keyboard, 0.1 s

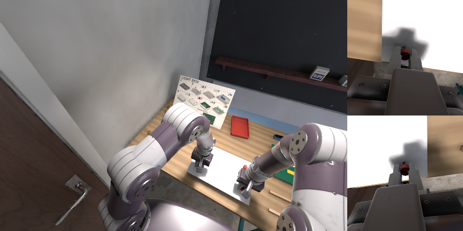R 332 713 231, 0 100 0, 87 0 -49, 18. L 138 713 343, 0 100 0, 87 0 -50, 19. Base. Camera 790, 0 70 72, 100 0 0

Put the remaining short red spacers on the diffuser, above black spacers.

R> f7 x6 L> a1 f8 x8
